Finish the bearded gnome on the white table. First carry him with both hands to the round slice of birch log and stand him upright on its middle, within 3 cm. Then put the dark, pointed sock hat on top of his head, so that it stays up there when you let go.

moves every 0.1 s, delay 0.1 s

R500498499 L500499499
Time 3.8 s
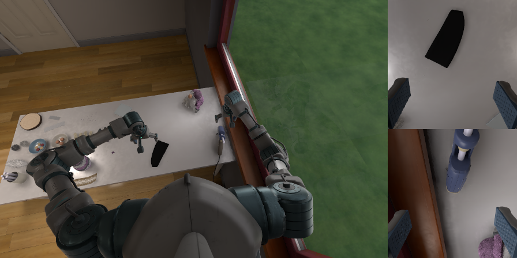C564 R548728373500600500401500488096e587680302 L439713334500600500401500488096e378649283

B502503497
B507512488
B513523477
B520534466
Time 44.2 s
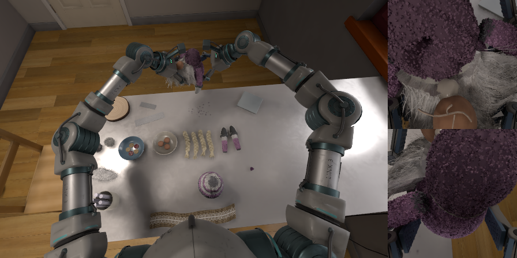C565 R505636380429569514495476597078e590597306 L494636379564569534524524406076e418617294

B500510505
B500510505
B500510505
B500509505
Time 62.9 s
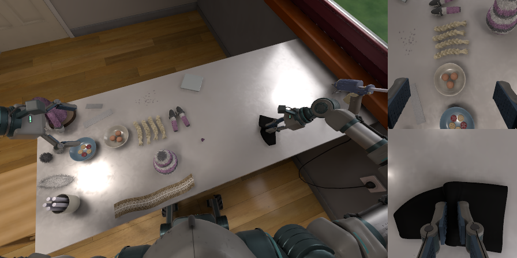C564 R586674334450586505510499600009e643612258 L417613307552579532522524405096e361612227

R501507498499500500495
hold
R501506498
R501504498
R501500498
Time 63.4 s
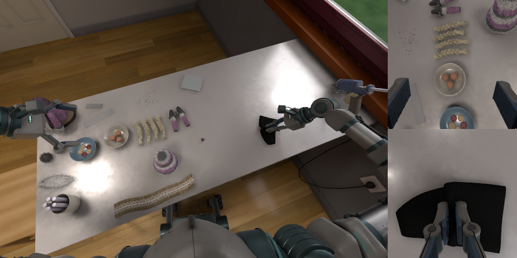C564 R586674334450586505510500600007e643612258 L417613306552579532522524405096e361612227

R502493498
R501483499
R501470499
R500460498
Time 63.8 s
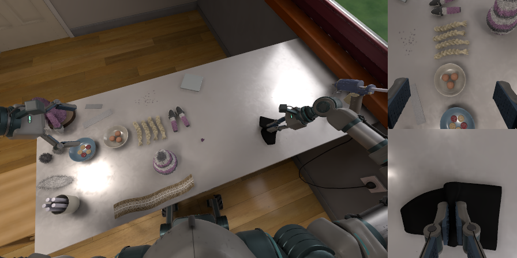C565 R586670333450587505510500600007e642611256 L416613306551580532522524405096e361612226

R500452498
R499447499
R499444499
R499443499
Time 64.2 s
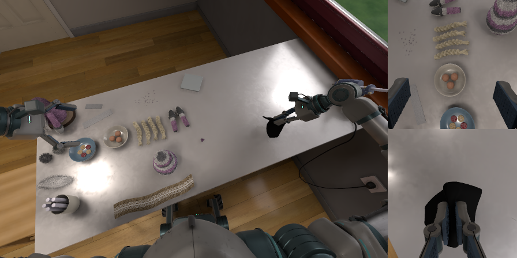C565 R586648333450587505510500599007e642608256 L416613306551580532522524405096e361612226

R500443500
R499444500e493481511
R499451499500499500500e493481510
R499460499e493482509
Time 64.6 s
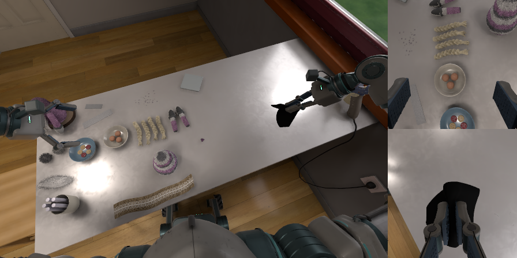C565 R586624333450587505510500599007e640601259 L416613306551580532522524405096e361612226

R500471499
R500481499
R500491499
hold
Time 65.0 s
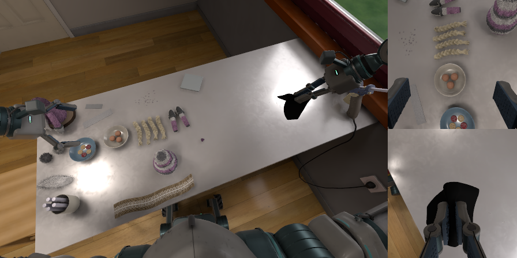C565 R586613333451587505510500600007e639597261 L416613306551580532522524405096e361612226

hold
hold
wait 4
B500500501
R500499499 B501501506
